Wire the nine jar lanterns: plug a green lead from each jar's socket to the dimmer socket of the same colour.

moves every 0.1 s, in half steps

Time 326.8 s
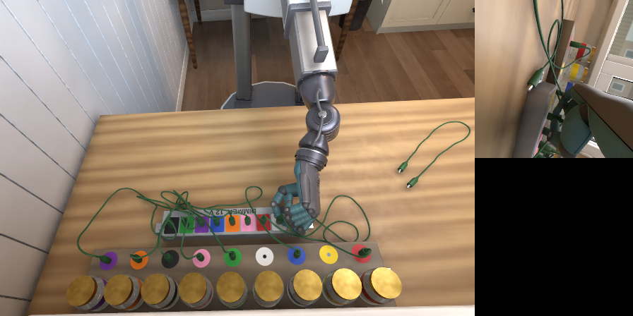C556 R513633299420546462543500410000t514538604i519557603m507533573r492529567l483531559e540600366

R502498501t503491500i498510502m499503513l499501511
R509494505t502490501i498510502r500501503
R518492510t501495501i499505501m499503505r500501503l500502505
R522492511t501499500i500501500r500501503
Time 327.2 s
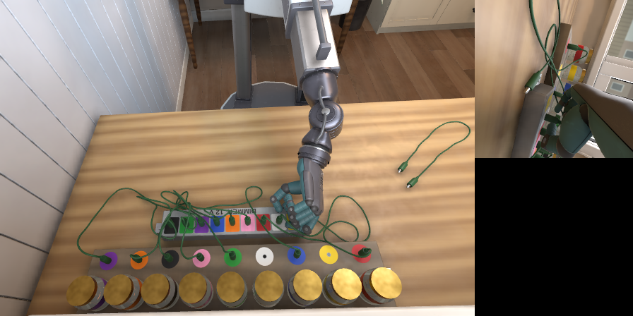C556 R516632300420546462543500410008t517528604i518567605m506536586r492530575l481532568e542599367

R521494509i500499500m500501501r500501503
R513496506
hold
Rl500500501
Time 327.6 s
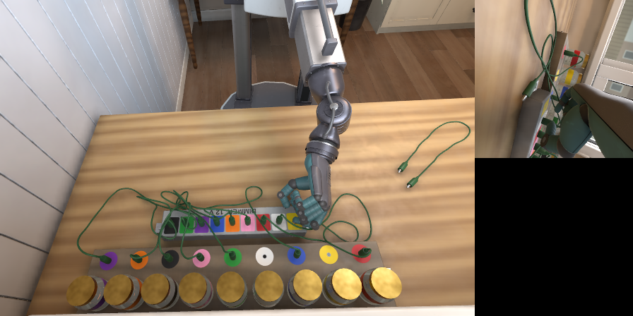C556 R519631301420546462543500410008t518529604i518567605m506536587r492531578l481532570e544598369

hold
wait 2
R510484506
R522468511498502499500
R525462511495512493500
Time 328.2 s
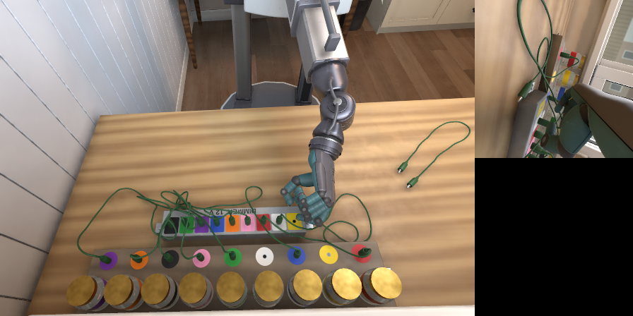C556 R521628303420546462542500409008t518529604i518567605m506536587r492531578l481532570e546596370

R520470507492524485500
R519482505488530483500
R520490504488532483500
R519496503487532481500
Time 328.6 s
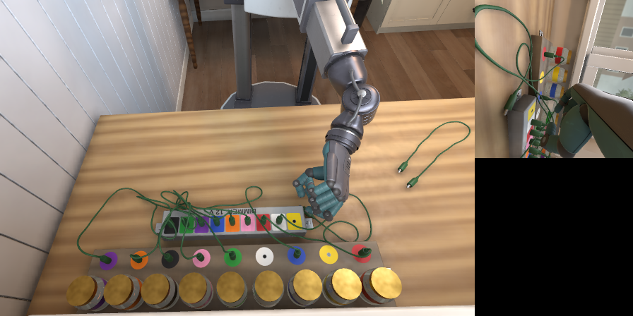C556 R526623305419553474523489403008t518529604i518567605m506536587r492531578l481532570e554592368

R520500501488532480500
R519502503488532480500
R522504502488532480500
R522504502490532481500
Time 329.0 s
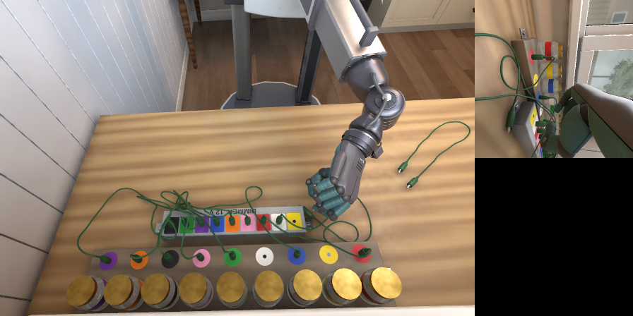C556 R531624306423563487498478402008t518529604i518567605m506536587r492531578l481532570e562591364

R520504501488532483500
R520504501487534481500
R519504503488534480500
R519504503488532480500
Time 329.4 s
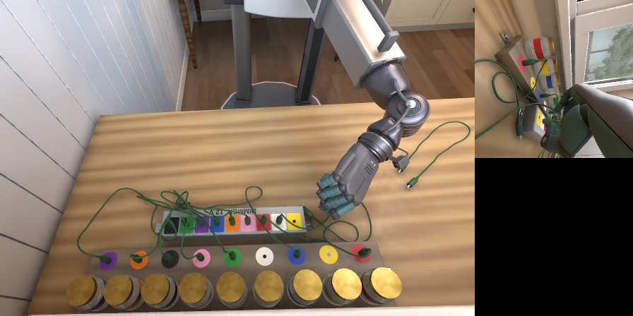C556 R535625307431572499472471408008t518529604i518567605m506536587r492531578l481532570e569590358

R519506503488532480500
R519508503490532481500
R518508500490532481500
R520506501488532480500
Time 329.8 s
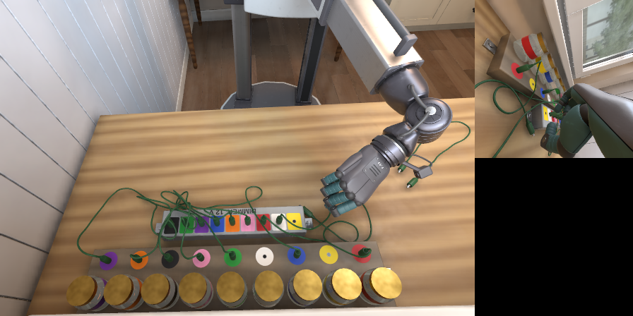C556 R540627308443582507447470420008t518529604i518567605m506536587r492531578l481532570e575589352

R520506501488532480500
R519506503490532481500
R519508503490532481500
R517508501488532480500
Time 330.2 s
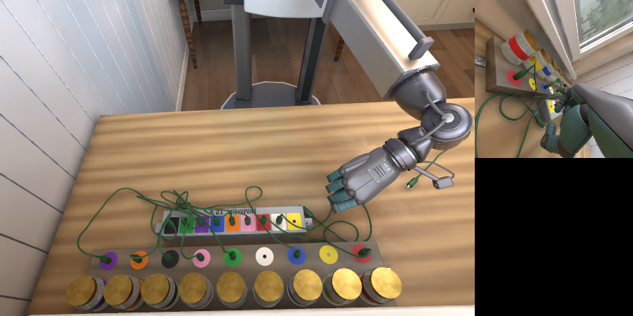C556 R545629308457590511427472438008t518529604i518567605m506536587r492531578l481532570e578587347

R517508501488532480500
R517510501488532480500
R519510503488532480500
R517510501488532480500
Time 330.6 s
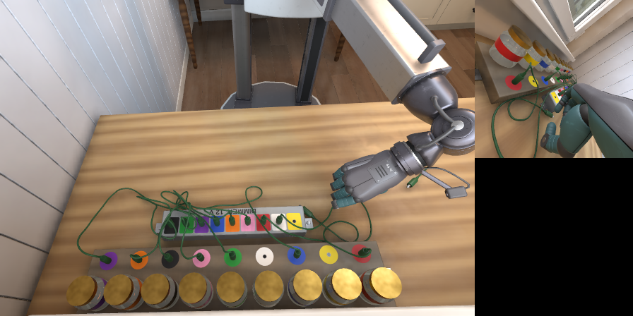C556 R550631309473596510411479460008t518529604i518567605m506536587r492531578l481532570e580585342

R517512501490532481500
R516514500490532481500
R516514500488532480500
R513516500488532480500
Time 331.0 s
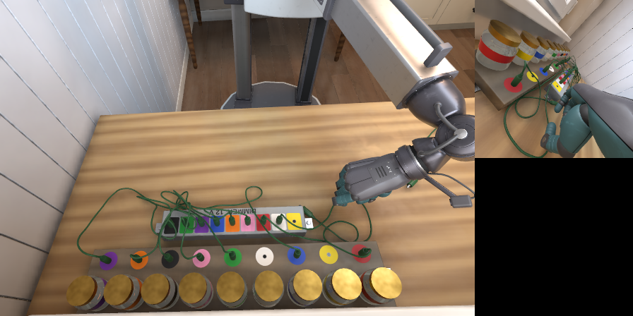C556 R554634309489599506402490483008t518529604i518567605m506536587r492531578l481532570e580584338

R512520502488530483500
R509524502493522486500
R506522502495514491500
R503514500
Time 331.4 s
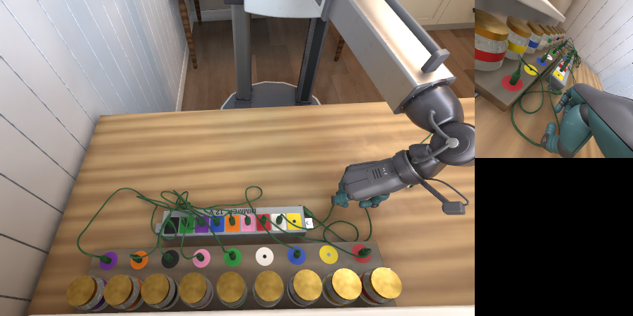C556 R557639309499600500400499500008t518529604i518567605m506536587r492531578l481532570e579586336

R500506500
hold
hold
hold
hold
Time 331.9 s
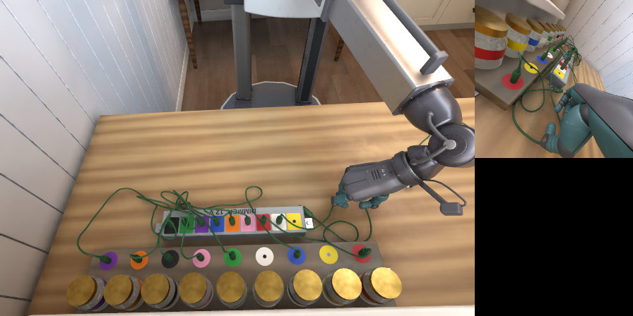C556 R557640309500600500400500501008t518529604i518567605m506536587r492531578l481532570e579587337

R498514499
R498528499
R498530499
R497522500
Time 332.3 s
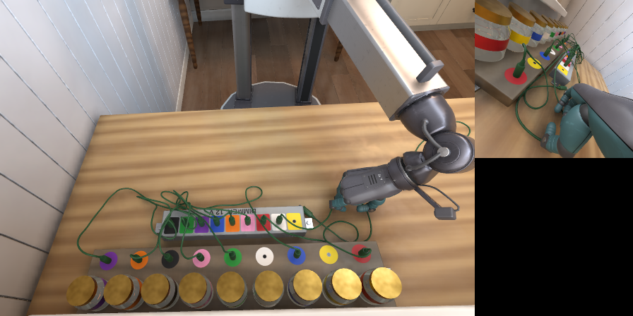C556 R557645309500600500400500501008t518529604i518567605m506536587r492531578l481532570e579590336

R497512500
R497506503
R499502520
R498502540
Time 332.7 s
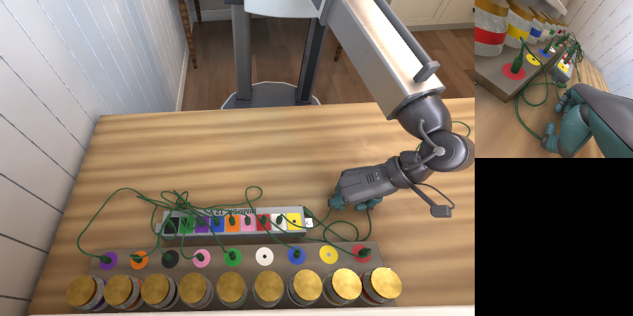C556 R557646312500600500400500501007t518529604i518566605m506536587r492531578l481532570e579592338

R495502553t499500500
R494502555
R495502553
R495502550
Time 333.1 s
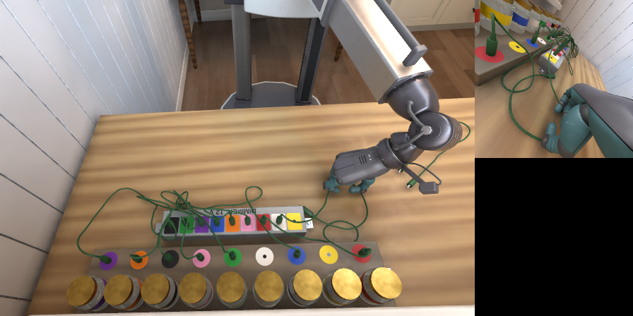C556 R557646323500600500400500501007t517529604i518566605m506536587r492531578l481532570e578592349

R493502552
R495502553t500501500i500501501
R495502553
R495500550
